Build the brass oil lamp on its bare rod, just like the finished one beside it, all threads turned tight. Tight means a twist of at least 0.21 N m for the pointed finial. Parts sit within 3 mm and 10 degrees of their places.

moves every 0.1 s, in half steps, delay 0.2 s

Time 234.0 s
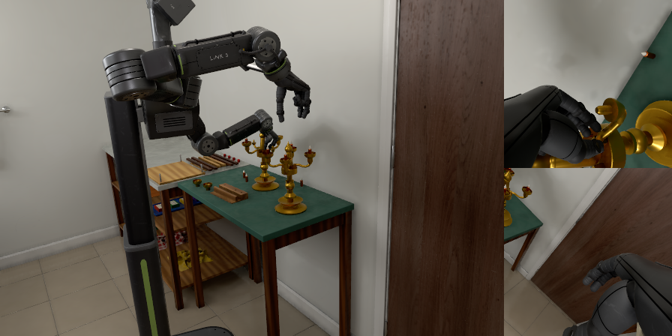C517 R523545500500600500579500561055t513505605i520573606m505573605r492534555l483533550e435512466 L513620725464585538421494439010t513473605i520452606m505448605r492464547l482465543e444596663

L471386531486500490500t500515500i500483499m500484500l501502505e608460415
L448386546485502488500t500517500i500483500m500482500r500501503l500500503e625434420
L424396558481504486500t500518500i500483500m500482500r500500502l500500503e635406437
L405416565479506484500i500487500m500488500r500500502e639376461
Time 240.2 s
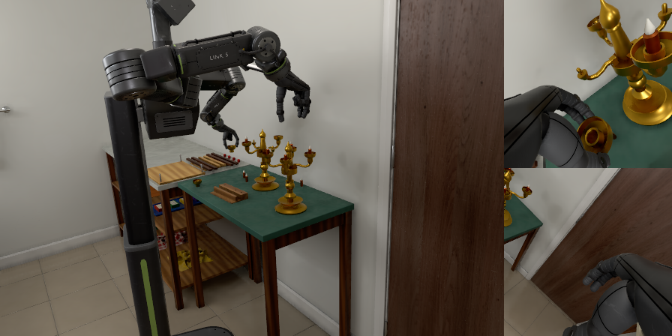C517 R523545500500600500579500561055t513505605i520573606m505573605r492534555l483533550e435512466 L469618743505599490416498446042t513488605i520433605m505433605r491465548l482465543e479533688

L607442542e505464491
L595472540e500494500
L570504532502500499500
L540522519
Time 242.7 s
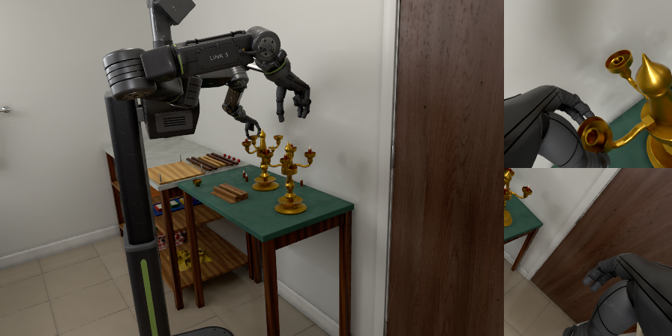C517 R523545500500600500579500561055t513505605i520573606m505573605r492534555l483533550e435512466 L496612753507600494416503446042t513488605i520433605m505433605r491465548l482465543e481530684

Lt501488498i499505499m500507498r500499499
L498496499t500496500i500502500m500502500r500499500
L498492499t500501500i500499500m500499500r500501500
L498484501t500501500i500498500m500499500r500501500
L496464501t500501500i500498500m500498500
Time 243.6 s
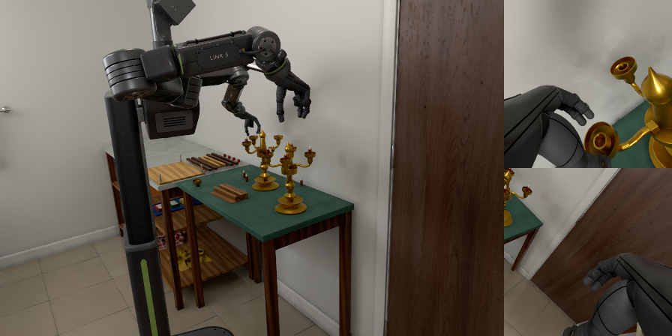C517 R523545500500600500579500561055t513505605i520573606m505573605r492534555l483533550e435512466 L496606753507600494416503446048t513491605i520430605m505430605r491465547l482465543e482527683

L461502522482464489500r500501505l501501504
L456510525483460487500l500500503
L451516526483460485500r500500503
L450522524485458486500r500500502l500500501
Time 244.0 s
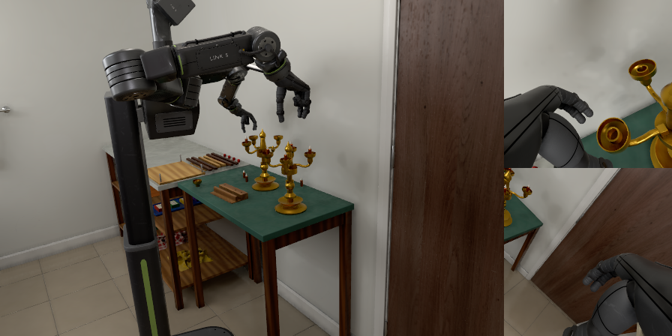C517 R523545500500600500579500561055t513505605i520573606m505573605r492534555l483533550e435512466 L491603755513598488427501432055t513495605i520427605m505427605r492467552l482466547e480522686

L449526521486460484500l500500501
L454524516489464487500r500500502
L462522510492472490500
L476514506496482493500l501501501
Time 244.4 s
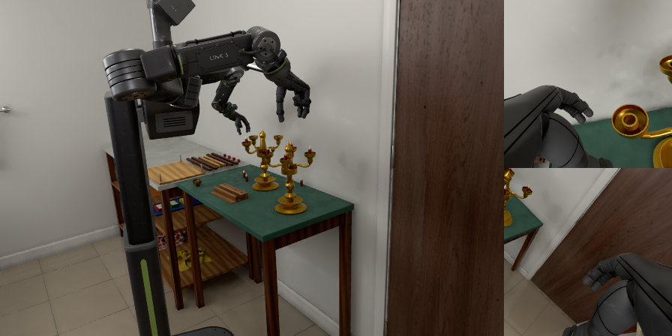C517 R523545500500600500579500561055t513505605i520573606m505573605r492534555l483533550e435512466 L483607759525596484445500417055t513495605i520427605m505427605r492467555l482466549e476524691

hold
hold
hold
hold
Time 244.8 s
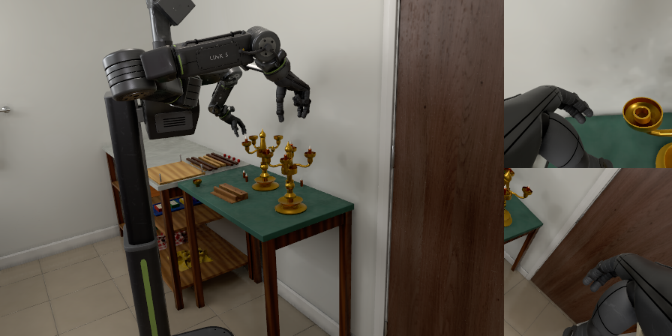C517 R523545500500600500579500561055t513505605i520573606m505573605r492534555l483533550e435512466 L480609760530594484454500411055t513495605i520427605m505427605r492467556l482467550e474525693

R496504499 L496506499
R496516499e500514500 L496516499e497510503
R498530499e502530501 L498530499e497524503
R498544501e502546501 L498542499e498540501
R498554499e502558501 L500554500e500556500
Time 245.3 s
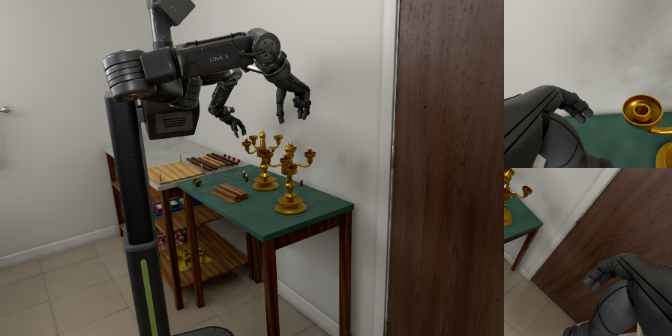C517 R523546500500600500579500561055t513505605i520573606m505573605r492534555l483533550e435513466 L480611760531594484454500411055t513495605i520427605m505427605r492467556l482467550e474526693

R498566499e500562500 L498566499e500566500
R498572499e500562500 L498572499e499572502
R496568499e500562500 L498568499e500568500
R496564499e500560500 L498564499e500564500
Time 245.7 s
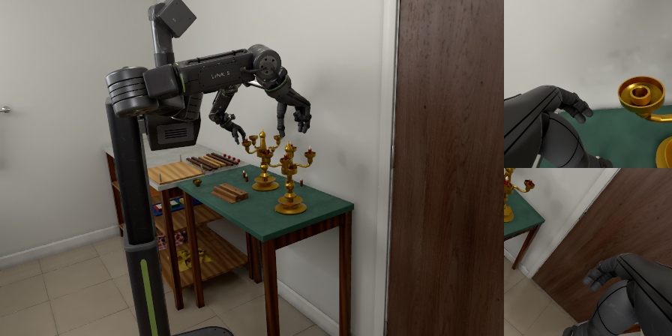C517 R523556500500600500579500561055t513505605i520573606m505573605r492534555l483533550e435521466 L480621760530594484454500411055t513495605i520427605m505427605r492467556l482467550e474534694

R498558499e500560500 L498560499e500560500
R498558499e502558499 L498558499e500560500
R498550501e502552499 L498550499e500552500
R498546501e502546501 L498546499e500548500
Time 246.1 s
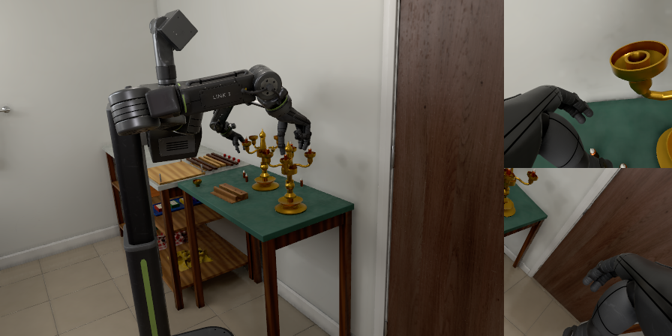C517 R523567500500600500579500561055t513505605i520573606m505573605r492534555l483533550e435531466 L480632760531594484454500411055t513495605i520427605m505427605r492467556l482467550e474545694

R498546501e502550501 L498546499e500548500
R496552499e502554501 L498552499e500554500
R498554499e500556500 L498554499e500556500
R498554499e502558501 L498554499e500556500
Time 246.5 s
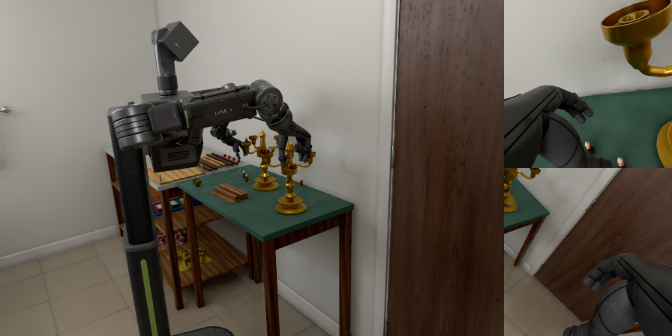C517 R523575500500600500579500561055t513505605i520573606m505573605r492534555l483533550e435540466 L480640760531594484454500411055t513495605i520427605m505427605r492467556l482467550e474553694

R498556499e502558501 L498556499e500558500
R498556499e502560501 L498556499e500558500
R498552499e502560499 L498552499e501556498
R498542499e502554499 L498542499e502546499
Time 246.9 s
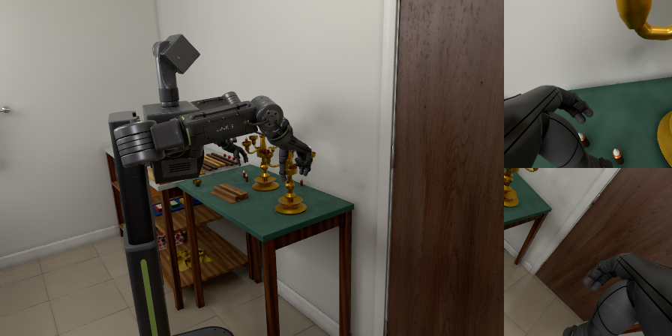C517 R523584500500600500579500561055t513505605i520573606m505573605r492534555l483533550e435549466 L480649760531594484454500411055t513495605i520427605m505427605r492467556l482467550e474562694

R498528499e502538499 L498528499e501532498
hold
R496506499
hold
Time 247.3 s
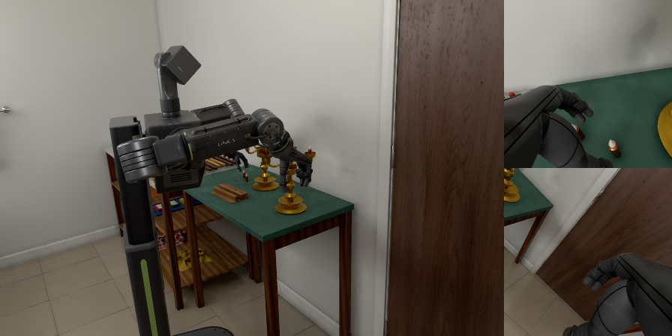C517 R523591500500600500579500561055t513505605i520573606m505573605r492534555l483533550e435558466 L480656760531594484454500411055t513495605i520427605m505427605r492467556l482467550e474570694

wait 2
L498502499t500496500i500504500m500504500
L499504498499500502500t500491500i500509500m500510500
Lt500497500i500501500m500502500r500500499
Lt500492499i500503499m500504499r500500498l500500499
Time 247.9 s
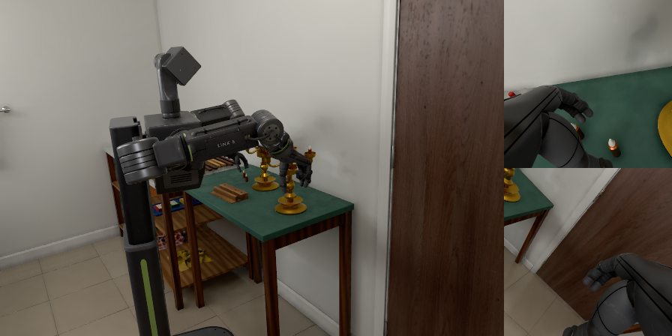C517 R523592500500600500579500561055t513505605i520573606m505573605r492534555l483533550e435559466 L480656760531594484454500411054t513494605i520427605m505427605r492467556l482467550e474571693

Lt500498500i500504500m500504500r500499500l500500501
Lt500496500l500500501
Lt500497500i500502500m500501500l500500501
Lt500490499i499504500m500504499r500500498l500500498
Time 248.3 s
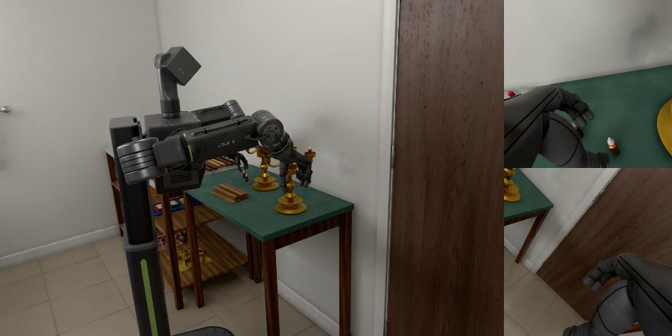C517 R523592500500600500579500561055t513505605i520573606m505573605r492534555l483533550e435559466 L480657760530594484454500411040t513486604i520433605m505434605r492466555l482467550e474571693

L502508499t500496500i500505500m500505500r500501500l500500499
L507526496t500497500
L512540493t500498500i500505500m500504500r500500501l500500501
L513548491t500497500i500505500m500505500e509550488
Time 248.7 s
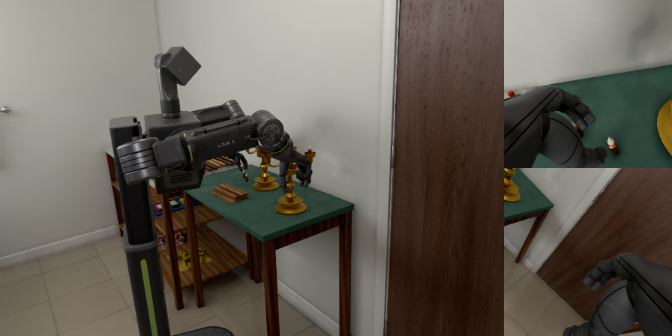C517 R523592500500600500579500561055t513505605i520573606m505573605r492534555l483533550e435559466 L480657760530594484454500411028t513480604i520439605m505439605r492466555l482467549e474572693

L513544491501500498500t500497500i500505500m500505500e510552486
L510536492t500497500i500505500m500505500
L508524494t500497500i500505500m500505500
Lt500497500i500505500m500505500
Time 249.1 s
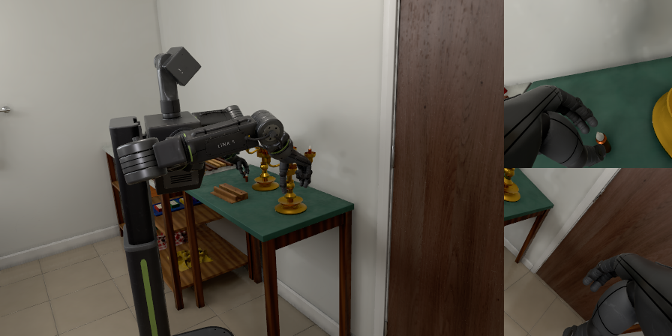C517 R523592500500600500579500561055t513505605i520573606m505573605r492534555l483533550e435559466 L482664759530594484454500411021t513478604i520445605m505445605r492466556l482467550e475578692

Lt500497500i500505500m500505500
Lt500496500i500505500m500505500
Lt500496500i500506500m500505500
Lt499501500i500506500m501500500
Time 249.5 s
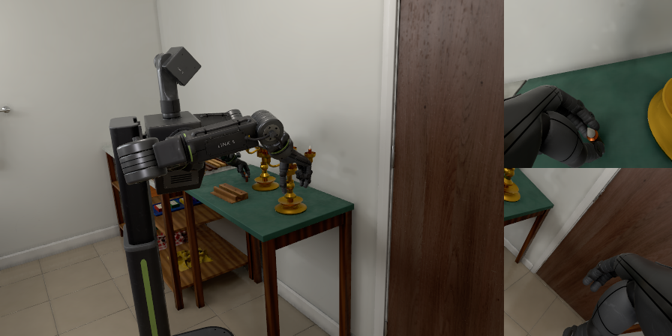C517 R523592500500600500579500561055t513505605i520573606m505573605r492534555l483533550e435559466 L483667758530594484454500411011t513475604i520451606m505451605r492466556l482467550e476581691

Lt500496499i499502499m500502499
Lt501490497i499503498m500504498r500500498l501500498
Lt501490497i499502498
Lt501492498i500500499m500502499r500500497
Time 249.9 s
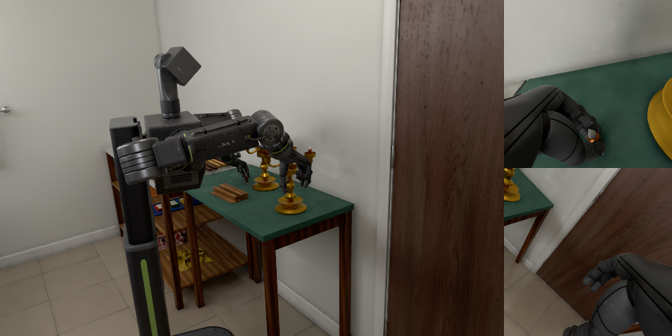C517 R523592500500600500579500561055t513505605i520573606m505573605r492534555l483533550e435559466 L483667758530594484454500411009t513475605i520454607m505452606r492466556l482467550e476581691

Lt501493498i500500498l500500498
L498498501t501492498r500500498l500500498
L498492501r500500498l500500498
L498472501
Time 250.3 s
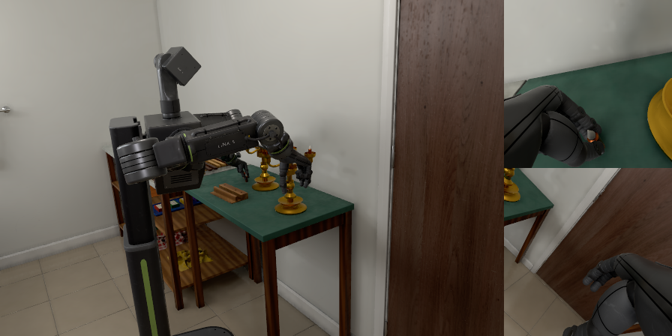C517 R523592500500600500579500561055t513505605i520573606m505573605r492534555l483533550e435559466 L483667758530594484454500411008t513474604i520454607m505453605r492466553l482467548e476581691

L498452499
L498434501t500495499i499504499m500504498r500499498l500499499
L498422506498502499500
L498404516498506501500t500494499l500499499e498436501
